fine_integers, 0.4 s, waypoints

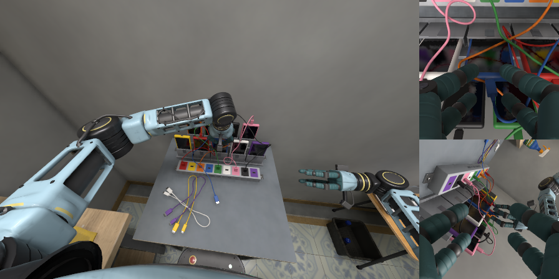R 411 -310 150, 9 97 -21, -58 22 78, 41, tips 19 -29 131, 19 29 131, -19 29 131, -19 -29 131. L 533 13 186, 37 0 -93, -1 100 0, 20, tips 19 18 131, 19 -18 131, -19 -22 132, -19 22 132. Base. Camera 133 8 622, 66 9 -75, 13 -99 0
41074,-30979,14977,-5800,20614,16227,4147,1858,-2868,13126,1857,2899,13097,-1857,2920,13135,-1857,-2891,13125,53324,1259,18648,-106,27658,-47,1993,1852,1810,13070,1857,-1803,13107,-1857,-2203,13171,-1857,2217,13158,0,0,0

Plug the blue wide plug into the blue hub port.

40976,-30980,14993,-5805,20613,16219,4133,1858,-2874,13122,1857,2909,13090,-1857,2936,13131,-1857,-2947,13120,46414,952,19845,-1039,29089,-655,2006,1852,1819,13067,1857,-1822,13102,-1857,-1865,13126,-1857,1917,13058,-6,3,2
